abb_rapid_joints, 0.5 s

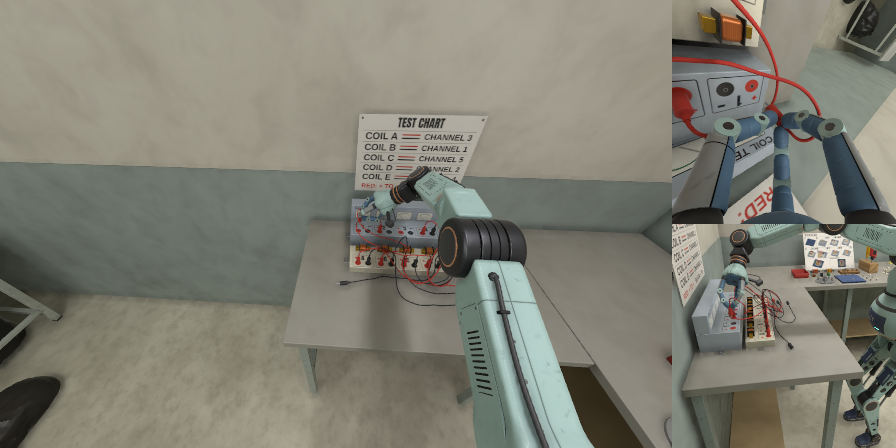R joints 1 56 45 49 65 -92, 723 158 162, 22 68 -70, 22 67 71, 7, tips 0 -17 147, 9 0 143, -9 1 143. Torso joints 282. Base. Camera 56 215 691, 75 5 -66, 6 -100 0
MoveAbsJ [1.1,56.0,45.0,48.9,65.3,-92.0], vmax, fine, tool0;
g_MoveTo 7.1;
Set_thumb [0.0,-17.2,146.8];
Set_index [8.5,0.4,143.1];
Set_middle [-8.8,0.9,142.9];
Set_torso [282.2];
Set_base [0.0,0.0,0.0];

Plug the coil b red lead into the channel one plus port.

MoveAbsJ [1.0,57.7,45.9,50.2,63.3,-94.4], vmax, fine, tool0;
g_MoveTo 5.2;
Set_thumb [0.0,-14.2,145.8];
Set_index [-7.6,-4.2,132.7];
Set_middle [7.1,-3.8,132.6];
Set_base [-0.1,0.0,0.0];
